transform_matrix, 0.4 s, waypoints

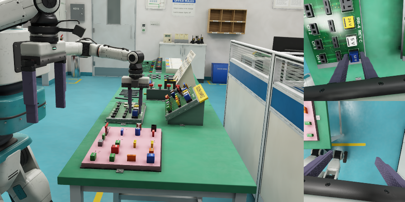R 360 -301 1061, 0 0 -100, 0 -100 0, 128. L 395 469 858, 0 0 -100, 99 15 0, 35. Base. Camera 753 -1013 1280, -18 96 -24, 98 19 3
right matrix: 1.000 0.000 0.000 0.360 0.000 -1.000 0.000 -0.301 0.000 0.000 -1.000 1.061; gripper: 0.128
left matrix: -0.154 0.988 0.003 0.395 0.988 0.154 0.002 0.469 0.001 0.003 -1.000 0.858; gripper: 0.035
base: 0.000 0.000 0.000

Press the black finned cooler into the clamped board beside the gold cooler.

left matrix: -0.153 0.988 0.001 0.395 0.988 0.153 0.001 0.468 0.001 0.001 -1.000 0.866; gripper: 0.032
